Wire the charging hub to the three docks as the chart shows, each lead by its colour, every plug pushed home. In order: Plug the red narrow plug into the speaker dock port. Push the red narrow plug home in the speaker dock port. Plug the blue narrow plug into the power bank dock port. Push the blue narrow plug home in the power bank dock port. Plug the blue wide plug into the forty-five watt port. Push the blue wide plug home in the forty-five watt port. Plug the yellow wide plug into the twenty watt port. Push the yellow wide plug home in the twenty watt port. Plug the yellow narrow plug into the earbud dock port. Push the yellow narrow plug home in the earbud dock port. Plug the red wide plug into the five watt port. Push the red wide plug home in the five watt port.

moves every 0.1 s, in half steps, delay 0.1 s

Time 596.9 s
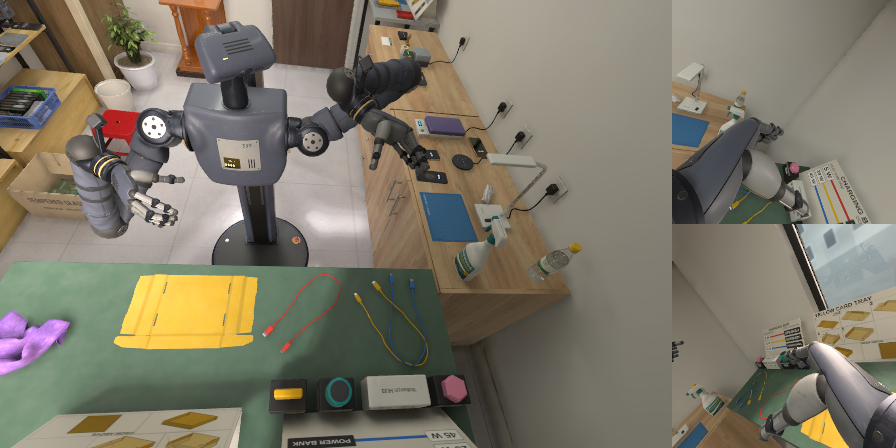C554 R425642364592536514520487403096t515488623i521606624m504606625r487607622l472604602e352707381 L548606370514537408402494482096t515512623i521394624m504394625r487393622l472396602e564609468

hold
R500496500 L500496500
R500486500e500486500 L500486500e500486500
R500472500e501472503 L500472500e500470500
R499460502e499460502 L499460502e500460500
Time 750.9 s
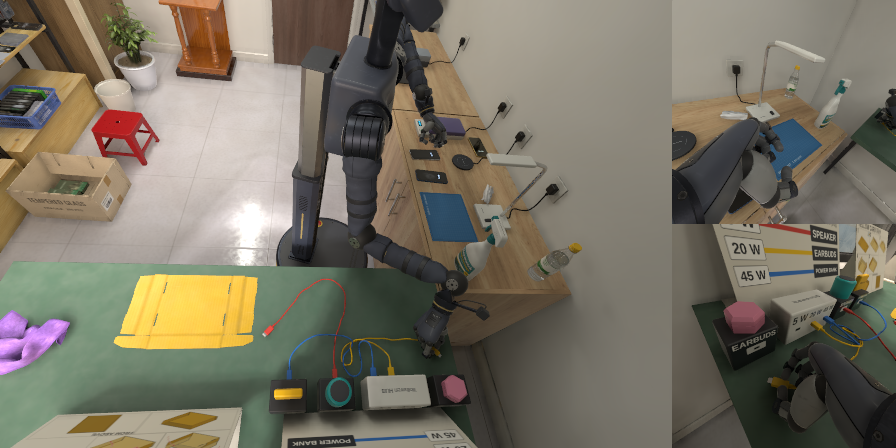C554 R603724305527589463419500442002t518534606i520557609m507545562r490542556l478542551e548700385 L618688493475564427405500532013t518473606i517433608m506456574r490460566l479461560e574622599

R505486489502538501500
R504488486500538500500
R504490484500536500500
R503496482500534500500
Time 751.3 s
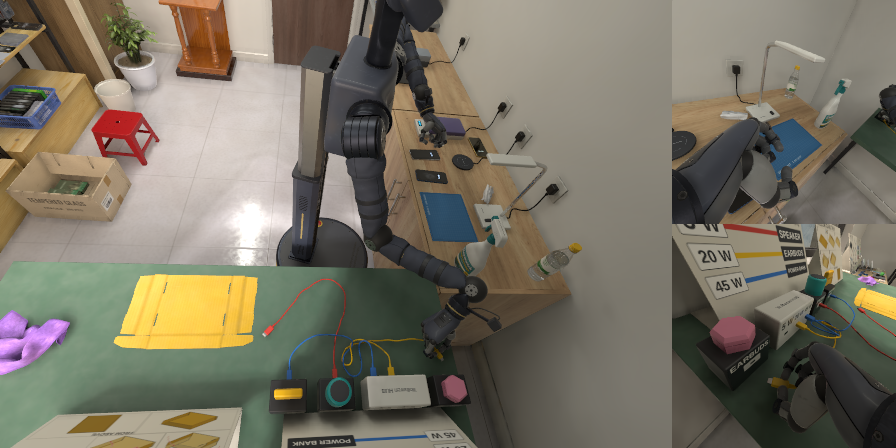C554 R604721302513589456405500470002t518534606i520557609m507545562r490543556l478542550e564694382 L618688493475564427405500532013t518473606i517433608m506456574r490460566l479461560e574622599

R501498481500534500500
R501500487500526500500
R503500493500514500500
R501500498500506500500
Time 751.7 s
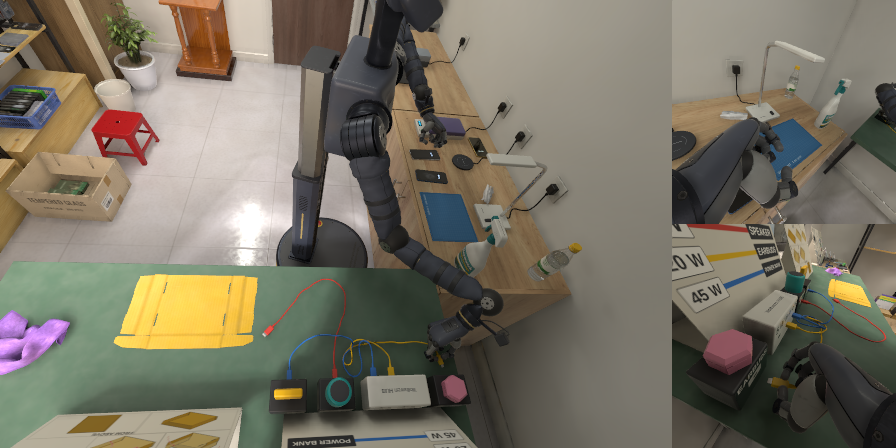C554 R604720298504589455400500490002t518534606i520557609m507545562r490543556l478542550e571689378 L618688493475564427405500532013t518473606i517433608m506456574r490460566l479461560e574622599

hold
hold
hold
hold
hold
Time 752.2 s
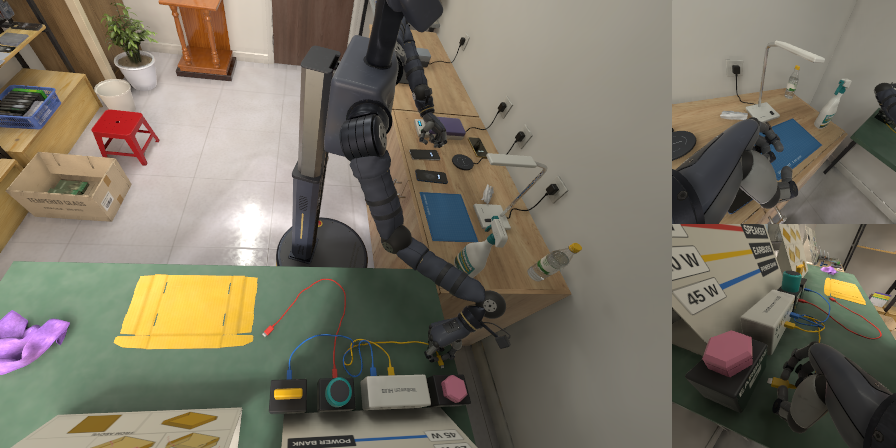C554 R604720298503589454400500493002t518534606i520557609m507545562r490543556l478542550e572688378 L618688493475564427405500532013t518473606i517433608m506456574r490460566l479461560e574622599

hold
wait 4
Rt502509496i500490493
hold
hold
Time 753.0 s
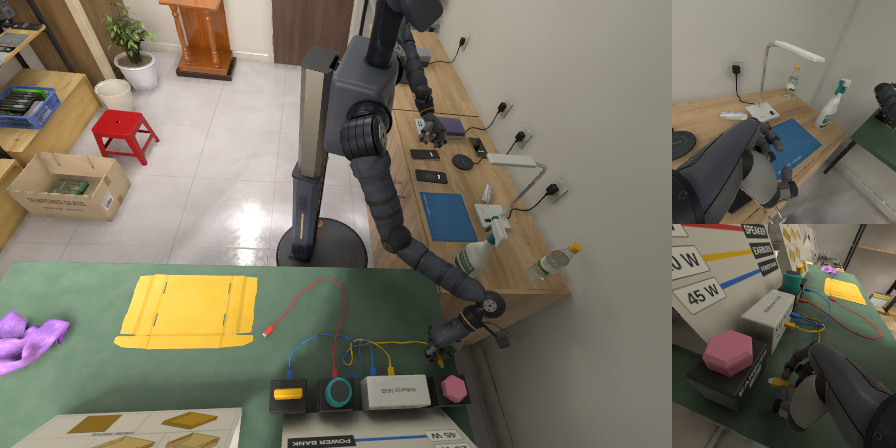C554 R604720298503589454400500493002t518534606i519557609m507545562r490543556l478542550e572688378 L618688493475564427405500533013t518473606i517433608m506456574r490460566l479461560e574622599

hold
hold
hold
hold
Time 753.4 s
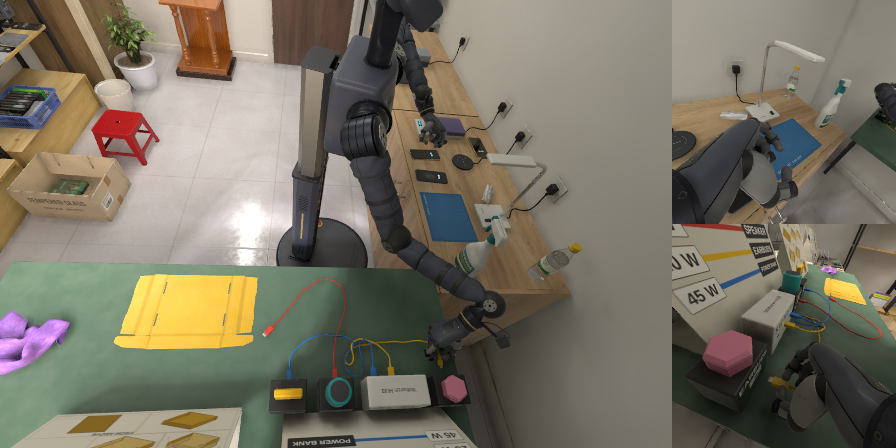C554 R604720298503589454400500493003t519533607i518557608m507545562r490543556l478542550e572688378 L618688493475564427405500533013t518473606i517433607m506456574r490460566l479461560e574622599

hold
hold
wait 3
R502500490
R504500480
